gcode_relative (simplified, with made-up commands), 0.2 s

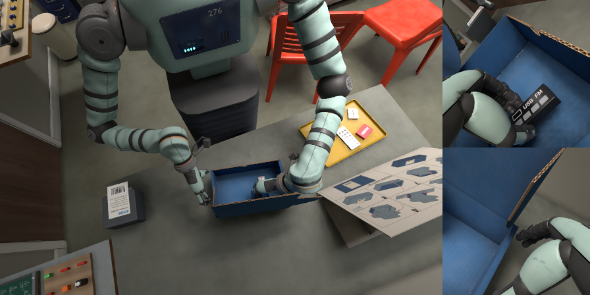R 390 -114 110, 2 28 -96, 99 -16 -3, 81, tips 13 -11 103, 18 89 104, 3 89 105. L 437 62 42, -1 0 -100, 12 99 0, 20, tips 12 -22 104, 17 -55 105, 3 -55 105. Base. Camera 555 -33 803, -38 -1 -93, 25 96 -11

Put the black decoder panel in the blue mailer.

T1 G91 G1 X-0.2 Y0.3 Z0.1
T2 G91 G1 X0.1 Y0.1 Z-17.2 A0.1 B-0.1 C0.2 S5.2
